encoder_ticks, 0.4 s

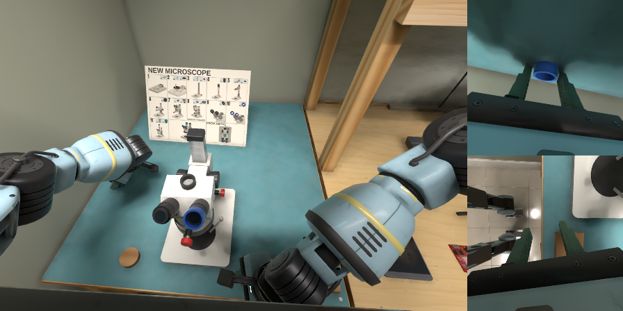R joints 103 15 -131 131 -146 47 -143, 242 0 87, 8 41 -91, 97 19 17, 46. L joints 85 26 -112 43 62 -73 -55, 576 446 19, 1 61 -79, -100 1 -1, 44. Torso joints 486. Base. Head 3 47. Camera 134 4 649, 68 3 -73, 5 -100 0
3218,2217,558,3540,383,2579,419,46,3016,2340,774,2541,2759,1220,1419,44,486,0,0,2048,2081,2583

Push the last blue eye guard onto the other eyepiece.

3218,2217,559,3540,383,2579,419,46,3029,2346,762,2556,2768,1216,1424,28,486,0,0,2048,2081,2583
